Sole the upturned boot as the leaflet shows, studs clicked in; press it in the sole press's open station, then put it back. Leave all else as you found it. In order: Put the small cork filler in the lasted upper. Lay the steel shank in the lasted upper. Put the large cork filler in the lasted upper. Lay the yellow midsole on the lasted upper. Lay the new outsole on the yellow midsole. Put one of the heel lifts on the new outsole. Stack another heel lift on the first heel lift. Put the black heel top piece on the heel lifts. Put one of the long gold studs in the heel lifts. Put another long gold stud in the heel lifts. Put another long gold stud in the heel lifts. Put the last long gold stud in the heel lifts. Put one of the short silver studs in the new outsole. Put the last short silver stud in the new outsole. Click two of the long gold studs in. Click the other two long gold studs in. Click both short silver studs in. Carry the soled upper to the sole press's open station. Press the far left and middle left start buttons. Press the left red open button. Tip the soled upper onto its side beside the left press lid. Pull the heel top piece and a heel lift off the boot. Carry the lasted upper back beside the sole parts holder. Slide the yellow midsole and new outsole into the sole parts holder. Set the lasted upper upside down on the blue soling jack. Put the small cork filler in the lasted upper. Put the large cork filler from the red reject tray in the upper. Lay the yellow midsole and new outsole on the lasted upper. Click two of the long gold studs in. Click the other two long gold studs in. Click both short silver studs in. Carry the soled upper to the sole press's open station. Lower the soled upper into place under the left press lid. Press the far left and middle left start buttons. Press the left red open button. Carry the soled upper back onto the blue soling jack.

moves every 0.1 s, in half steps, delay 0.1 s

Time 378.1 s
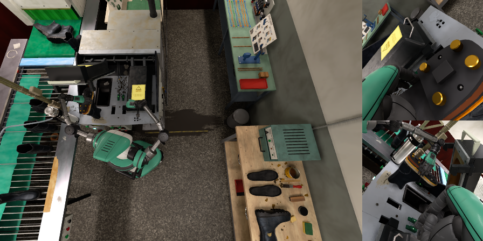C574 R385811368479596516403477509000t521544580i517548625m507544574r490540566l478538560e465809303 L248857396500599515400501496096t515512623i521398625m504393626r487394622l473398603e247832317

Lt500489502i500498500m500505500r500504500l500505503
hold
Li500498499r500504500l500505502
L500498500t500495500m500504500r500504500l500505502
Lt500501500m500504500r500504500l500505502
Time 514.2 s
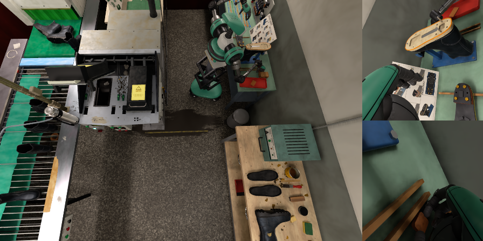C574 R769916545510595470595500532013t517526607i518566607m506544569r491540560l479540555e681876491 L685819666517598511438502579096t515512623i521395625m504394625r488393621l472396602e595815696

hold
Rm500501497r499501499l500501498
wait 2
R500494500r500501499
R500486500
R500482500
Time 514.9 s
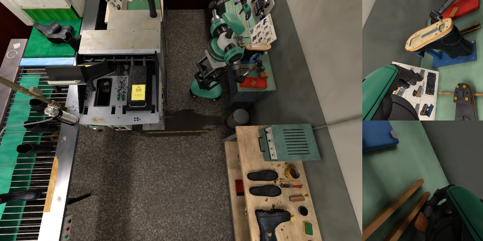C574 R769915545510595470595500532013t517527607i518566608m506545564r490541558l478541552e681876491 L685819666517598511438502579096t515512623i521395625m504394625r488393621l472396602e595815696

R500482500
R500480500
R500480500
R500480500
R500482500
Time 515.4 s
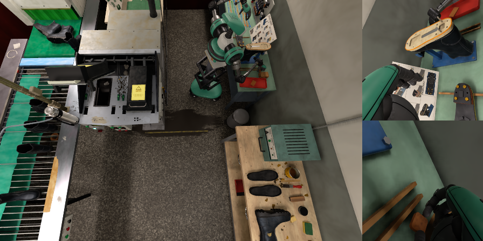C574 R769911545510595470595500532013t517527606i518566608m506545564r490541558l478541552e682876491 L685819666517598511438502579096t515512623i521395625m504394625r488393621l472396602e595815696

hold
hold
hold
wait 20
R501494498
R499476491
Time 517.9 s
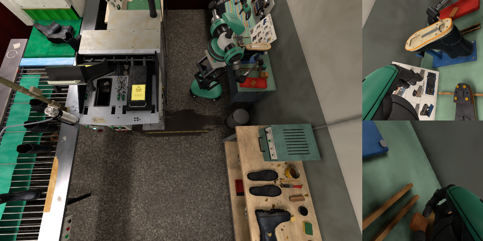C574 R769908545510595470595500532013t517527606i518566608m506545564r490541558l478541552e682875491 L685819666517598511438502579096t515512623i521395625m504394625r488393621l472396602e595815696

R500454483
R499440480
R496434483
R488426491
R481418499500502500500
